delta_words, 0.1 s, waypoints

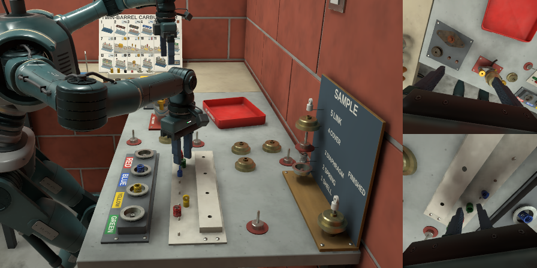R -49 467 895, 0 100 1, -62 1 -79, 31. L -119 300 1333, 0 100 0, 30 0 -95, 110. Base. Camera 504, 0 41 91, 100 0 0

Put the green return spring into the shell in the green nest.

R down 4 ccw 1 close 22 L up 1 B500500500
